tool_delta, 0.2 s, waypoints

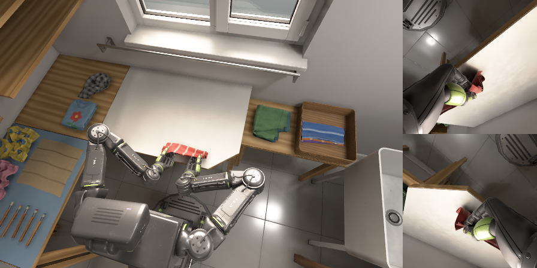R -78 1016 291, 24 17 95, -5 99 -17, 0, tips 14 37 125, 19 50 126, 4 50 126, -12 47 121, -27 49 109. L -258 1013 336, 26 18 95, 5 -98 17, 0, tips 14 -38 125, 18 -53 126, 4 -52 126, -13 -47 122, -28 -49 110. Base. Camera 1887, -6 92 39, 100 7 0

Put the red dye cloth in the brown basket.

R499489503498500500500t505530487i500482492m500491495r500500500l500500500 L501510503503501499500t505470487i502519492m500508496r500500500l500500500
